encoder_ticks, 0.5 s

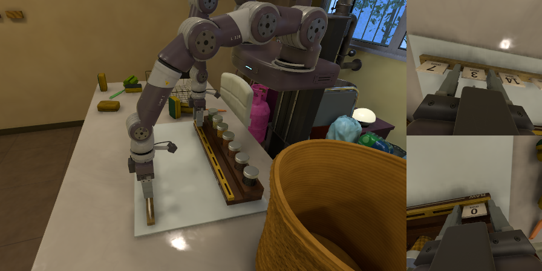R joints -18 33 75 77 0 -5 17, 290 -116 62, 0 0 -100, 0 -100 0, 59. L joints 9 85 4 60 0 31 -9, 541 262 47, 0 0 -100, 0 -100 0, 58. Torso joints 984. Base. Camera 512 809 582, -22 -81 -54, -97 24 3
1848,2423,2900,2925,2052,1989,2244,59,2146,3016,2098,2729,2048,2398,1951,58,984,0,0,2048

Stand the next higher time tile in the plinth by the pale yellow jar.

1847,2423,2900,2925,2052,1990,2244,59,2146,3026,2098,2721,2051,2393,1948,45,984,0,0,2048
